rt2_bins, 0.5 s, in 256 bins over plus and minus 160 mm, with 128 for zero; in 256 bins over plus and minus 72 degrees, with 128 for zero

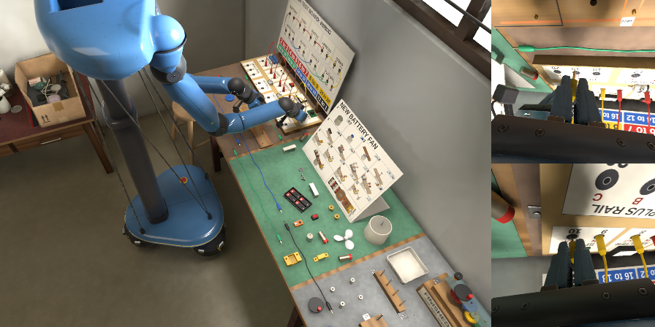R 674 -130 56, 60 24 -76, -37 93 0, 10. L 513 -68 92, 62 -17 -77, 26 97 0, 10. Base. Camera -54 -1194 1339, 23 56 -80, 93 -37 0

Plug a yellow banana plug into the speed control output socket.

0 126 128 115 127 130 128 254 128 128 128 128 128 128 254 128 128 128
